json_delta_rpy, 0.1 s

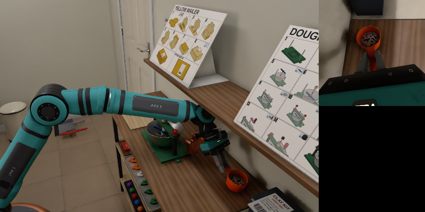R 997 -219 58, 23 -53 -82, -92 -39 0, 20. Base. Camera 557 -900 722, 23 86 -45, 96 -27 -2

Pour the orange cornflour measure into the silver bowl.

{"arm": {"position": {"x": -4.9, "y": -0.3, "z": 1.8}, "rotation": {"roll": -1.4, "pitch": -0.5, "yaw": 0.6}, "grip": 0.00}}
